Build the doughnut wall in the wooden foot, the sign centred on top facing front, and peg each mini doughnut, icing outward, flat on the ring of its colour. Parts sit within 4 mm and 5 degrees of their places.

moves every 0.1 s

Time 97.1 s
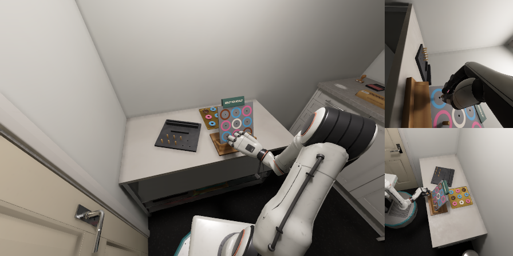C545 R563670393479549585415447510000t522556677i534575678m509576678r486558585l470557577e581558303 E508545

R499505504
R499502503
R498500503
R498499502
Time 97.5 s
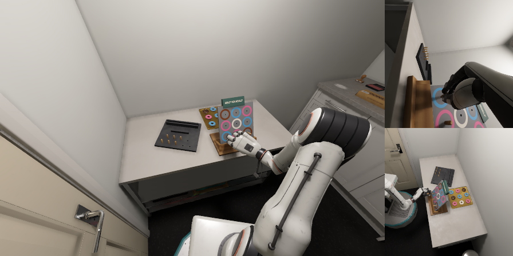C545 R562671395479549585415447510000t522556677i534575678m509576678r486558585l470557577e581560305 E508545

R499499502
R499499502
R499500502
R499501501
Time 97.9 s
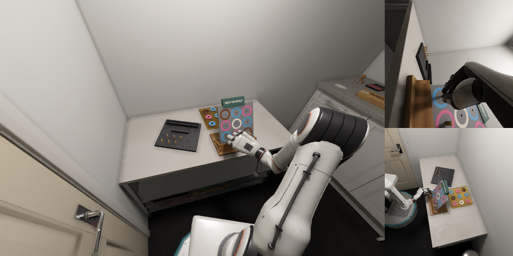C545 R562672396479549585415448510000t522556677i534575678m509576678r486558585l470557577e581560305 E508545

hold
hold
hold
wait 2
R499500501
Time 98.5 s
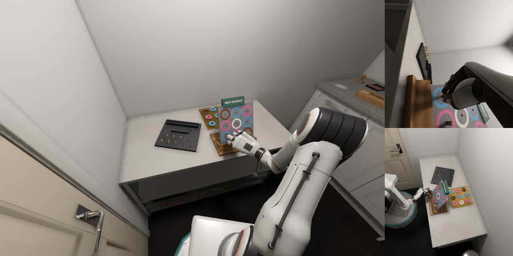C545 R562672396479549585415447510000t522556677i534575678m509576678r486558585l470557577e581560305 E508545

R499501503
R499502504
R500501503499499501500
R500500502
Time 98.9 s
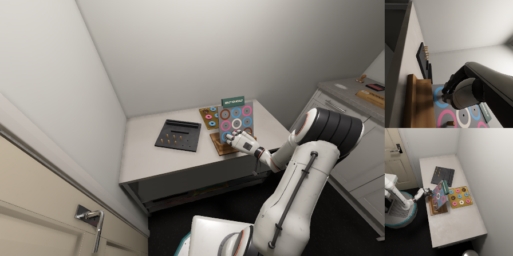C545 R562673398478549584416447509000t522556677i534575678m509576678r486558585l470557577e581562307 E508545

R500500501500500500500
hold
hold
hold
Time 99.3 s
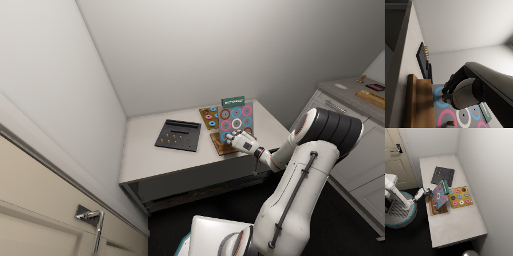C545 R562673398478549584416447509000t522556677i534575678m509576678r486558585l470557577e581562307 E508545

hold
hold
hold
hold
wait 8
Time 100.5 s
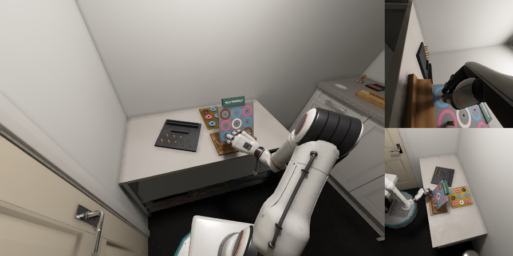C545 R562673398478549584416447509000t522556677i534575678m509576678r486558585l470557577e581562307 E508545

hold
Rt500504499i500498499
Rt500499499i500503499m500502499r500500503l500499502
Rt500494500i500508500m500508500r500497505
Rt500492500i501509500m500509500r500497505l500499502
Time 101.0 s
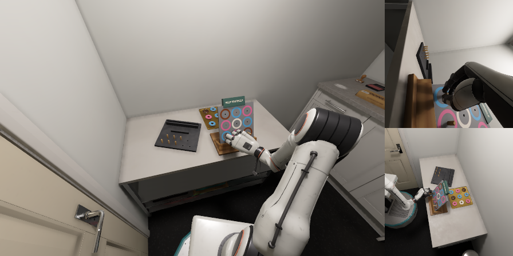C545 R562673398478549584416447509007t522552677i534581678m509581678r486556589l469556579e581562307 E508545

Ri500507500m500507500r500499504l500500502
Rm500503500l500500502
Rr500501502l501500502
Rr500501502l501500502
R501495494l500500502
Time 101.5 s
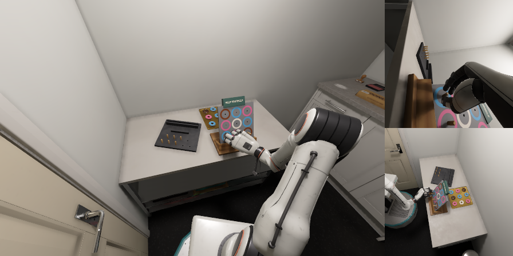C545 R562673398478549584416447509016t522548677i534586678m509585678r486556593l470556582e581562307 E508545

R504489482l500500502
R502484475498498500500
R492483478492494502500l501499501
R481486489487491502500l501499501
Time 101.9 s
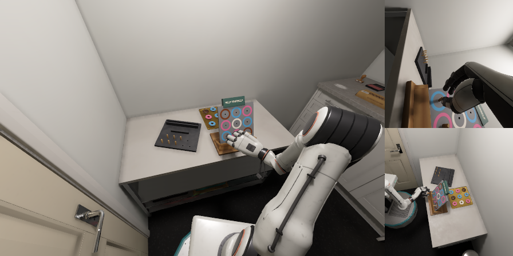C545 R561668390475553581416447509016t522548677i534586678m509585678r486557594l470556584e580556301 E508545

R472493501484489501500
R469498509484490500500
R467499512483490500500
R466498511483491498500
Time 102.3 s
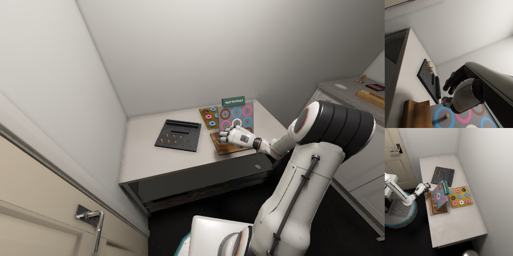C545 R548667391464570561415448509016t522548677i534586678m509585678r486557594l470555584e572552301 E508545

R464498511484492496500
R461498512484493495500
R461499513483495494500
R458499515483496493500
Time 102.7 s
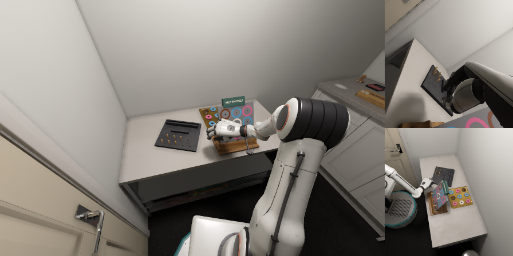C545 R532668396465586537410458512016t522548677i534586678m509585678r486557594l470555584e562552304 E508545

R455499515484497491500
R453499516486500490500
R450498517487503489500
R448499519488505488500
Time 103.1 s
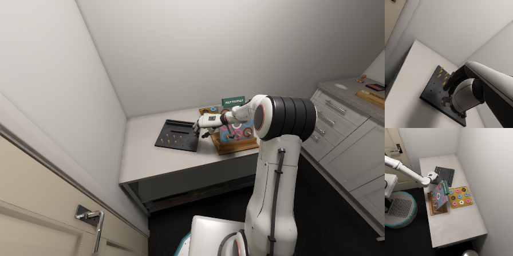C545 R513669402479597514405476519016t522548677i534586678m509585678r486557594l470555584e550553309 E508545

R447499520490507488500
R446499521493510489500
R448499520496512490500
R456505517498511493500
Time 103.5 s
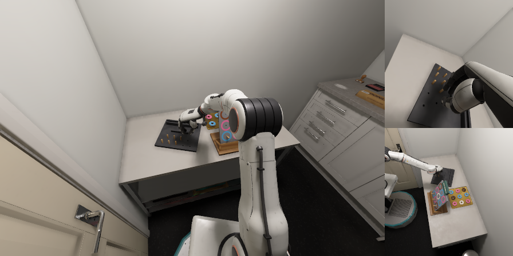C545 R491670411498600502406497534016t522548677i534586678m509585678r486557594l470555584e537557313 E508545

R468517512500509496500
R483525506501506498500
R495524502
R501518499
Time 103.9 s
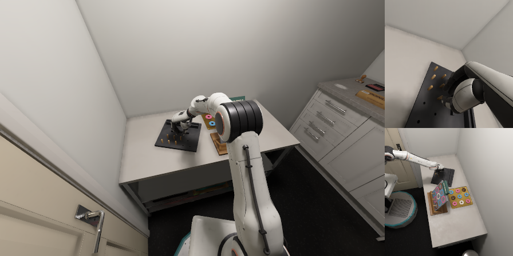C545 R482679415503600501409502542016t522548677i534586678m509585678r486557594l470555584e531562317 E508545

R502513498
R502508498
hold
hold
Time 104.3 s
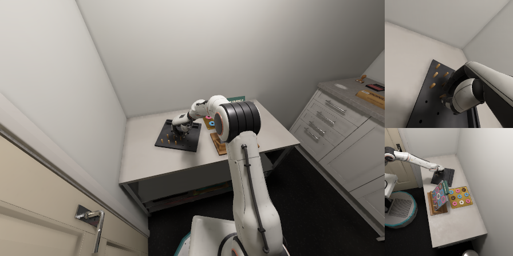C545 R482683414502600502409501542016t522548677i534586678m509585678r486557594l470555584e531563318 E508545

hold
hold
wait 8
R502506500t500505500i500496500m500495500
R502512500
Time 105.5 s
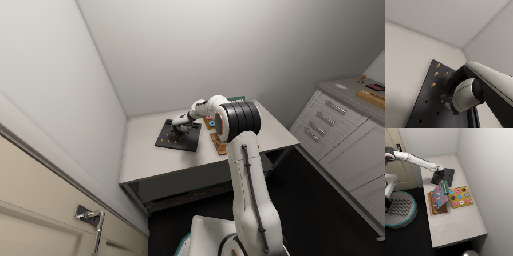C545 R483684415502600502409501542014t522549677i534585678m509584678r486557594l470555584e531563318 E508545

R501512500t500505500i500495500m500495500
R501505500t500505500i500495500m500495500
R501501499t499505500i500495500m500495500
Rt499505500i500495500m500495500
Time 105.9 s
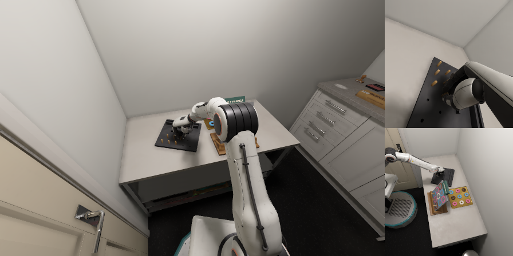C545 R483687415502600502409501542001t522555677i534578678m509577678r486557594l470555584e531565320 E508545

Rt500501500i500499500m500499500
R501499499501500500500t500504498i499499499m500498499r499500499l500500499
Rt501505498i499499499r500500496l500501497
Rt500506498i499497499m499497499l501500496
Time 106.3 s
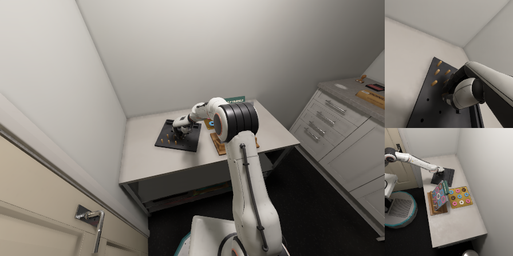C545 R483687415502600503409501542000t521557677i534578678m509576678r486557592l470556583e531565319 E508545

Rr500500496l501501496
Rr500501496l500501497
Rm500498499l500501497
hold
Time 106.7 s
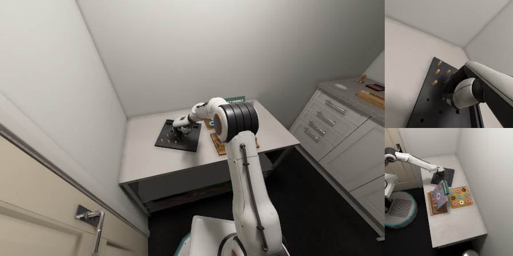C545 R483687415502600503409501542000t521557676i534577678m508575678r486557587l470557578e531565319 E508545

R500497499t500504499r499501498
R500485499r499501499
R503471498500500501500
R513460495500501503500
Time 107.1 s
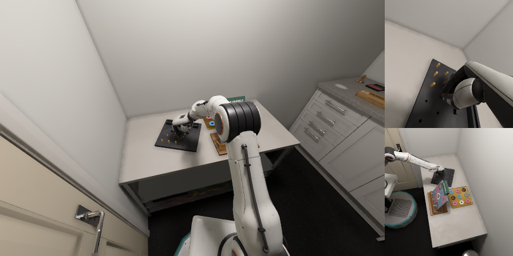C545 R483682415502600503409501542000t521557677i534577678m509575678r486558586l470557577e532562317 E508545

R526457491499501506500
R538460487499501509500
R545468485500502510500t500505499
R549471484501503511500
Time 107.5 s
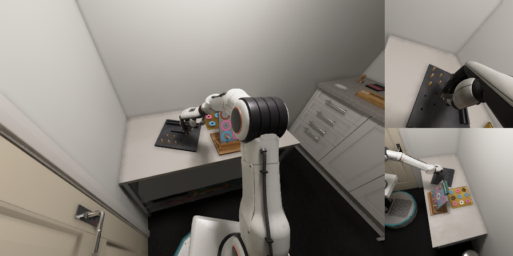C545 R496665410491600504411490544000t521557677i534577678m509575678r486558586l470557577e541553308 E508545

R550471483502504512500r500501499
R550472482503504512500
R550474482505505512500
R551477483506507512500
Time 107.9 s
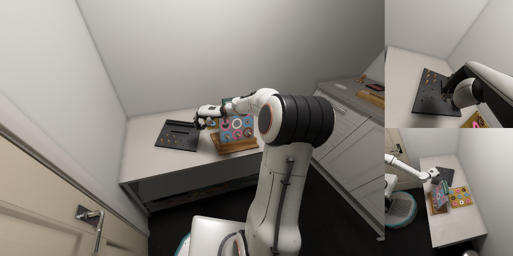C545 R516653403473596511417471548000t521558677i534577678m509575678r486559585l470557577e551545298 E508545

R553479483507508511500
R555482483509509511500
R554486484509510510500
R555490485510511509500
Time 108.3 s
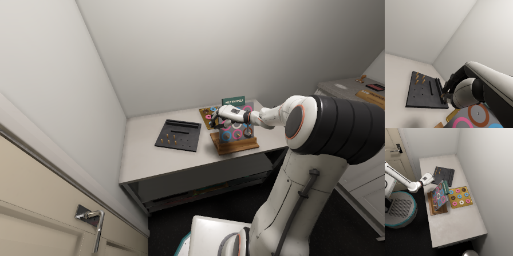C545 R538645398461587529431451554000t521558677i534577678m509575678r486559585l470557577e559542289 E508545

R554493486511512508500
R554496488511513507500
R553499491511513506500
R552503496512512505500
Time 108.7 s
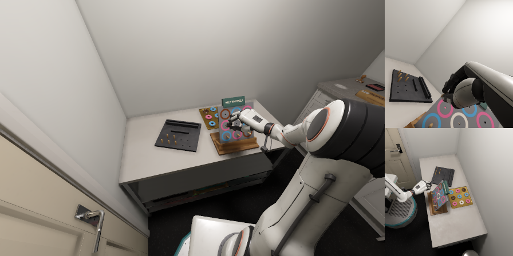C545 R560642394459576551448435555000t521558677i534577678m509575678r486559585l470557577e567542286 E508545

R551506500513513503500
R552509504514513502500
R550511507514513500500
R550513510514513498500
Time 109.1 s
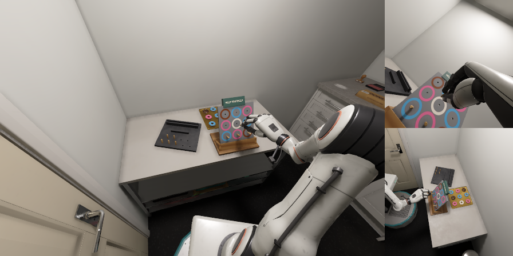C545 R582644397468562572460423549000t521558677i534577678m509575678r486559585l470557577e578548290 E508545

R547515512513512497500
R536516517511510497500
R523517521508508497500
R509514520505505498500
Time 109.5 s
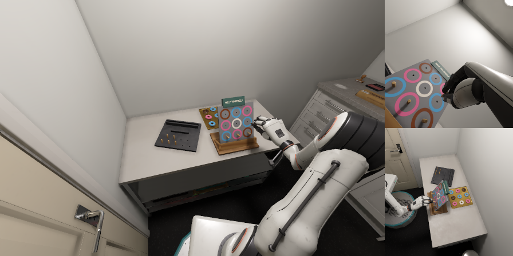C545 R598650405481550584463417541000t521558677i534577678m509575678r486559585l470557577e587558297 E508545

R501511516
R497507511
R498504507
R498501503
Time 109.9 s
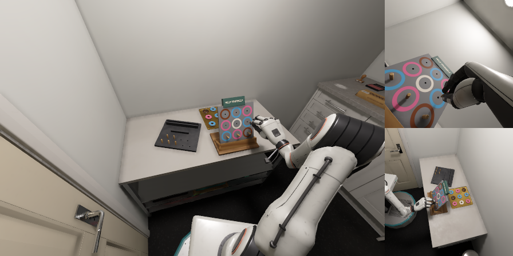C545 R599654411483549586463416541000t521558677i534577678m509575678r486559585l470557577e589562302 E508545

hold
hold
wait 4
R498500499
hold
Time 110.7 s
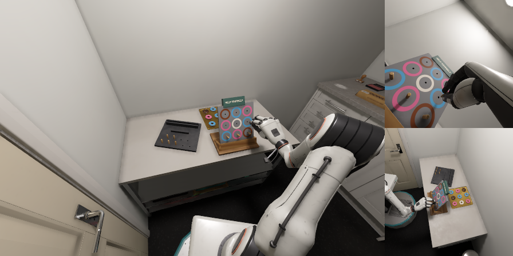C545 R598654411483549586463416541000t521558677i534577678m509575678r486559585l470557577e588562302 E508545

hold
hold
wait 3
R498502500
R496504502
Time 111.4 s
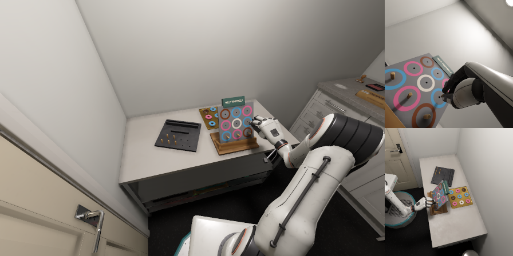C545 R598655411483549586463416541000t521558677i534577678m509575678r486559585l470557577e588563302 E508545

R496504503
R498501503
R499500503
R500499503
